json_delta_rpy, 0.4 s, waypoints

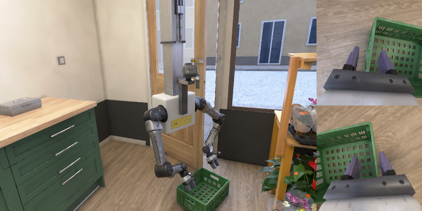R 194 9 243, 64 11 -77, 16 -99 0, 50. L 129 391 244, 63 10 -77, 16 -99 0, 50. Base. Camera 1128 -937 1364, -78 55 -30, 58 81 -4

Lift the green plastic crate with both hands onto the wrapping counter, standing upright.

{"right": {"position": {"x": 6.6, "y": -11.6, "z": -49.9}, "rotation": {"roll": 0.0, "pitch": 0.0, "yaw": -0.5}}, "left": {"position": {"x": 8.2, "y": -9.9, "z": -49.5}, "rotation": {"roll": 0.1, "pitch": 0.0, "yaw": -0.5}}}
